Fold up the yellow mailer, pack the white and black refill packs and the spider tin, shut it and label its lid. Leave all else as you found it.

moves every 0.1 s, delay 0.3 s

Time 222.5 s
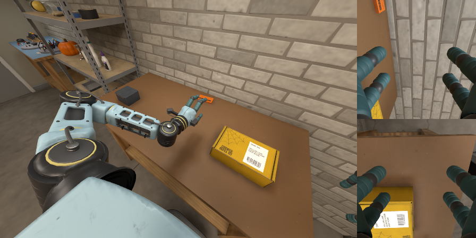C546 R613588264500600500441500419069t519457631i519543631m481543631r481457631e621546189 L526589356558513580508401511069t518543631i519457632m481457631r481543631e420565326 E537546

hold
hold
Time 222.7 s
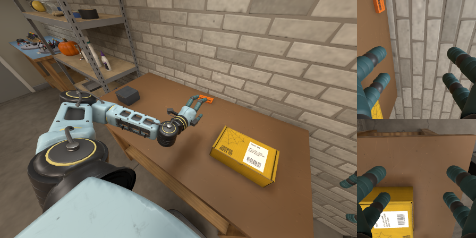C546 R613588264500600500441500419069t519457631i519543631m481543631r481457631e621546189 L526589356558513580508401511069t518543631i519457632m481457631r481543631e420565326 E537546

done
